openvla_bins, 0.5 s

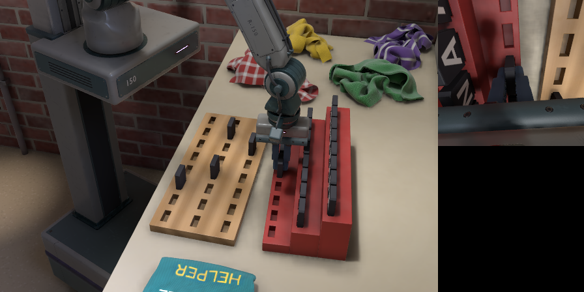R 141 40 1198, 3 79 61, -98 -9 16, 11. Base. Camera 821, -3 -79 -61

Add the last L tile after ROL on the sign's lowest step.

128 129 129 128 128 128 70 128 128 128
